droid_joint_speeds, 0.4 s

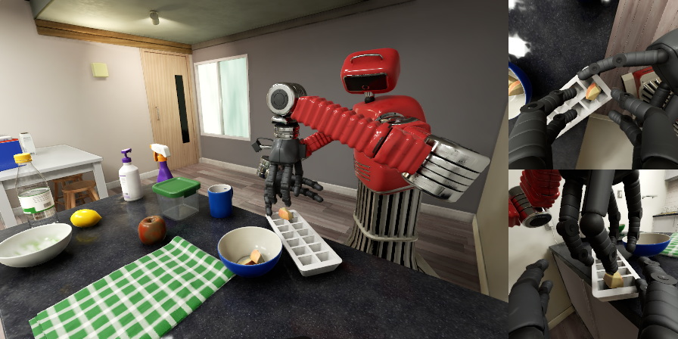R joints 84 -21 -75 54 133 -41 22, 446 434 62, -34 94 -10, 94 33 -13, 126, tips 18 -74 147, 18 74 147, -18 74 147, -18 -74 147. L joints 96 80 -55 109 -85 112 -82, 470 466 89, 0 0 -100, -36 -93 -1, 49, tips 19 33 147, 18 -32 146, -18 -33 147, -18 33 147. Torso joints 170. Camera 487 1031 335, 10 -95 -30, -99 -10 -3

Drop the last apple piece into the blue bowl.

[0.00, 0.00, 0.00, 0.00, 0.00, 0.00, 0.00, 0.00, 0.000, 0.000, 0.000, 0.000, 0.000, 0.000, 0.000, 0.000, 0.000, 0.000, 0.000, 0.000, -0.14, 0.06, -0.05, 0.05, -0.04, -0.17, -0.08, 0.69, 0.000, -0.013, 0.000, 0.000, 0.013, 0.000, 0.000, 0.011, 0.000, 0.000, -0.012, 0.000, 0.000]
